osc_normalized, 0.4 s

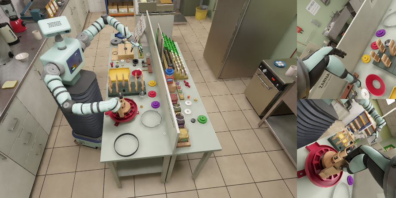R 519 -235 244, 4 20 -98, -35 92 18, 6, tips 13 29 104, 18 47 106, 4 48 105. L 492 344 343, 0 0 -100, -100 0 0, 81, tips 13 10 103, 18 -89 104, 3 -90 105. Base. Camera 937 -976 1221, -16 65 -74, 97 24 0

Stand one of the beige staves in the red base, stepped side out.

[0.010, 0.035, -0.061, 0.057, 0.002, 0.028, 1.00, 0.000, 0.000, 0.000, 0.000, 0.000, 0.000, 0.000, 0.000, 0.000, 0.000, 0.000, 0.000, 0.000, 0.000, 0.000, -1.00, 0.000, 0.000, 0.000, 0.000, 0.000, 0.000, 0.000, 0.000, 0.000, 0.000, 0.000, 0.000]
